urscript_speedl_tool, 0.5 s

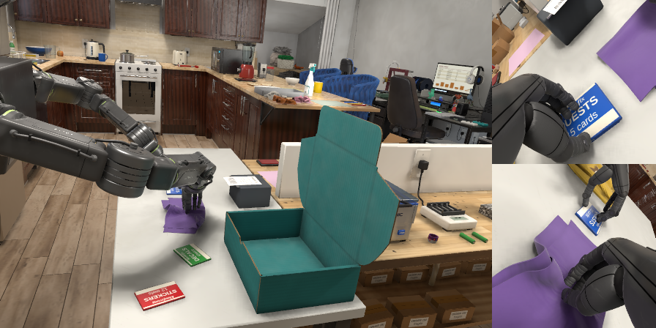R -135 510 1041, 0 100 1, -28 -1 96, 0, tips 13 36 103, 18 49 105, 3 49 105, -11 46 102, -23 48 92. L -220 506 1219, 4 100 1, -97 4 -23, 31, tips 14 -25 102, 18 -71 105, 3 -67 105, -10 -70 102, -22 -68 93. Base. Camera 1302, 3 31 95, 100 -9 0

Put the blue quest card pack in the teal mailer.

speedl(in_tool([0.000, 0.000, 0.000, 0.00, 0.00, 0.00]), a=5) # right
rq_move(255) # right
set_thumb([0.002, 0.020, -0.008]) # right
set_index([0.000, -0.009, -0.003]) # right
set_middle([0.001, -0.007, -0.003]) # right
set_ring([0.000, -0.002, 0.000]) # right
set_little([0.000, -0.002, 0.000]) # right
speedl(in_tool([0.000, 0.000, 0.000, 0.00, 0.00, 0.00]), a=5) # left
rq_move(217) # left
set_thumb([0.000, -0.016, -0.004]) # left
set_index([0.000, 0.017, -0.003]) # left
set_middle([0.000, 0.018, -0.002]) # left
set_ring([0.000, 0.019, 0.000]) # left
set_little([0.000, 0.017, -0.001]) # left
set_base([0.000, 0.000, 0.000])
